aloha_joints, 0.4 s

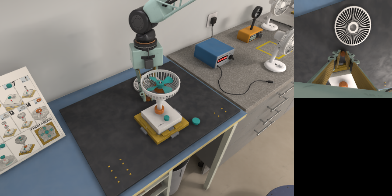R joints 64 52 76 5 57 -134, 462 -808 44, 4 10 -99, -93 38 0, 22. Torso joints 53. Camera 850 -235 689, -40 -60 -69, -82 57 -2
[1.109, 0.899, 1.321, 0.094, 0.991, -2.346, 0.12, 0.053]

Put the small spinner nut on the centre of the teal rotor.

[1.136, 0.803, 1.395, 0.091, 1.016, -2.369, 0.09, 0.053]
